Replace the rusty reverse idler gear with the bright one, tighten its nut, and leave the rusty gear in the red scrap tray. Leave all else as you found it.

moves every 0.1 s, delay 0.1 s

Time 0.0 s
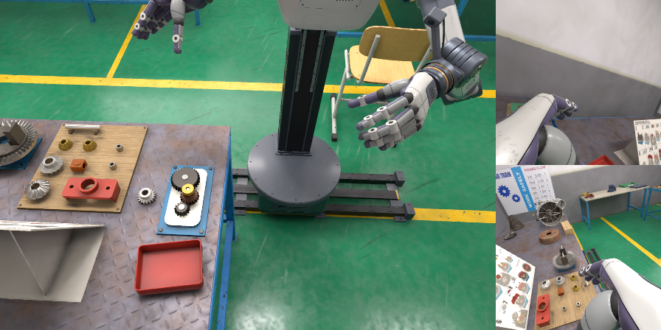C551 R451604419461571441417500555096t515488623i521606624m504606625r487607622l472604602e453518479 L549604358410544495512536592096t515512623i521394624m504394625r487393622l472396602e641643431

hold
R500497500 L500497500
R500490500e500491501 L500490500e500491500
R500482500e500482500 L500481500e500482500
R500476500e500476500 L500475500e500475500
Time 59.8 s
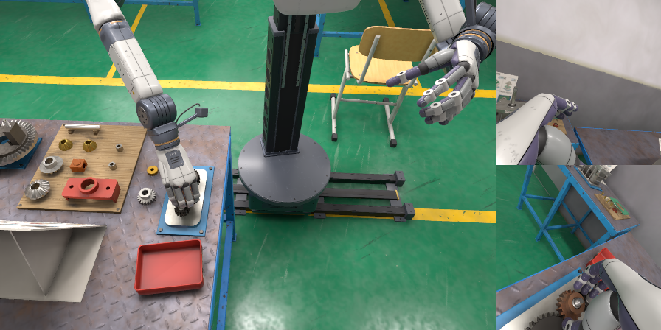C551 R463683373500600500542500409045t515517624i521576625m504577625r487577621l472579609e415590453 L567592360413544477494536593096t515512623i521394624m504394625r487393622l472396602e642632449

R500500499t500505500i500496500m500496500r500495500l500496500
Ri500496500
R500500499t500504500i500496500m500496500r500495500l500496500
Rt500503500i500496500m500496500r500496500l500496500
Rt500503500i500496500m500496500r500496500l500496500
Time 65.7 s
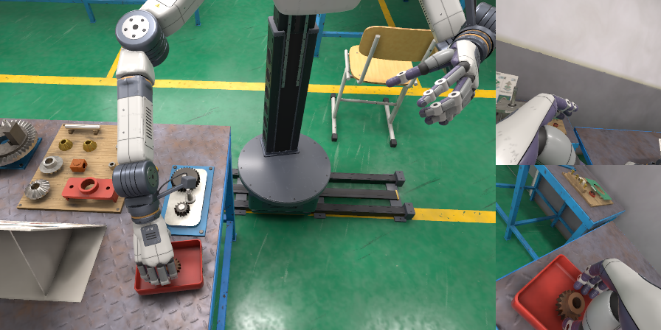C551 R455688327500600500529500404044t515517624i521576625m504576625r487576621l472579610e442607424 L567592360413544477494536593096t515512623i521394624m504394625r487393622l472396602e642632449

R498456503
R493460515500501500500e472473516
R485473532500504500500e464473530
R478489549501507500500e460476542
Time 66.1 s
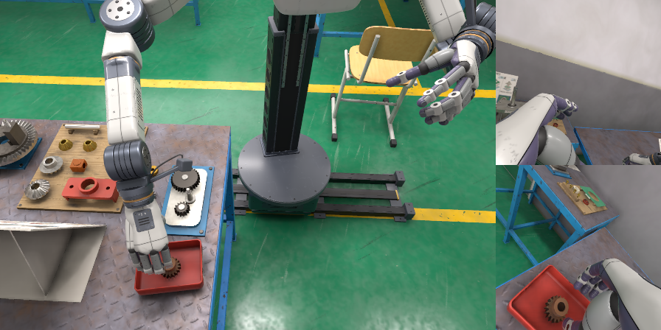C551 R454673329500600499529500404044t515517624i521577625m504576625r487576621l472579610e433598428 L567592360413544477494536593096t515512623i521394624m504394625r487393622l472396602e642632449

R474496556501509499500e463481546
R473499558500511499500e467480548
R473500557500512499500
R474501557500511500500
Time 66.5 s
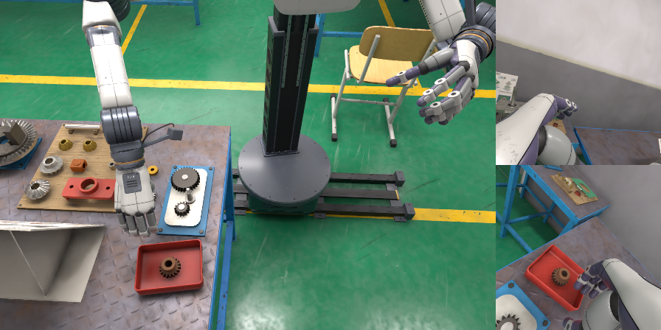C551 R445670349500600500517500402044t515517624i521577625m504576625r487576621l472579610e419589445 L567592360413544477494536593096t515512623i521394624m504394625r487393622l472396602e642632449

R474501558501510500500
R477508551501508500500
R482521540501506499500
R489531524
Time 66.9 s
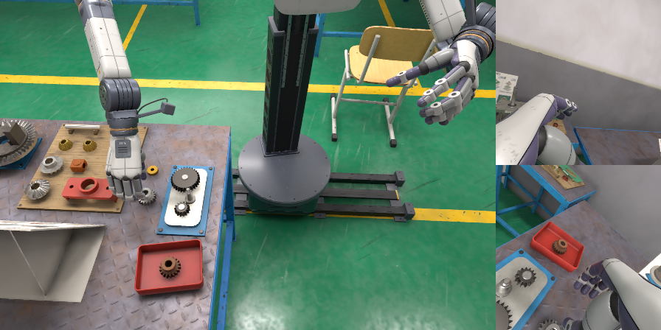C551 R435671370499600499504499400044t515517624i521577625m504576625r487576621l472579610e411581462 L567592360413544477494536593096t515512623i521394624m504394625r487393622l472396602e642632449

R495534511
R499526503
R501514500
hold
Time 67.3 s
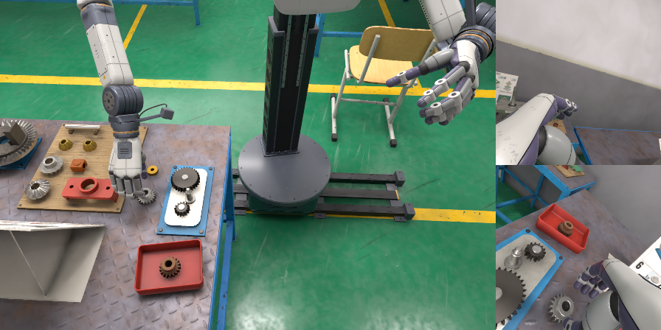C551 R432683377501600500502500400044t515517624i521577625m504576625r487576621l472579610e411583462 L567592360413544477494536593096t515512623i521394624m504394625r487393622l472396602e642632450

hold
hold
R500506499
R500512499
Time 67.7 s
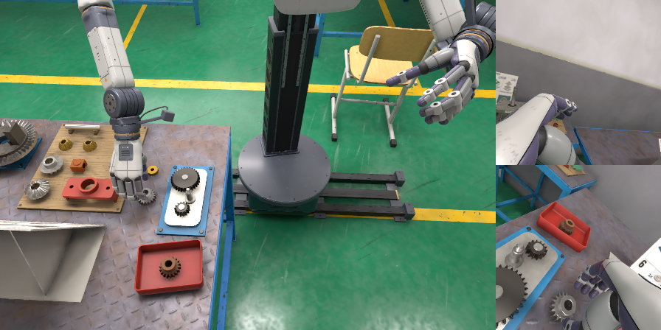C551 R432683377500600500501500400044t515517624i521577625m504576625r487576621l472579610e411583462 L567592360413544477494536593096t515512623i521394624m504394625r487393622l472396602e642632449

R501517499
R500515500
R501509500
hold
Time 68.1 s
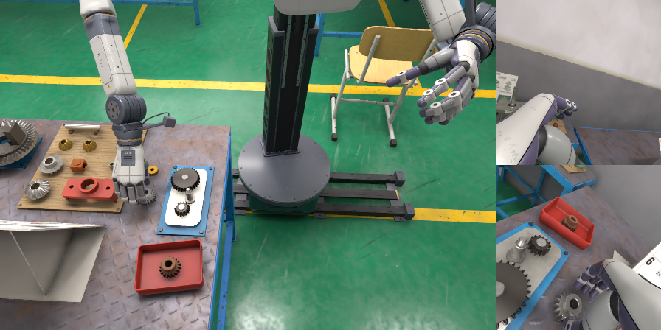C551 R432689376500600500501500400044t515517624i521577625m504576625r487576621l472579610e412586460 L567592360413544477494536593096t515512623i521394624m504394625r487393622l472396602e642632449

R500500500
hold
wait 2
Rt500505500i500495500m500495500r500495500l501497500
R500500499
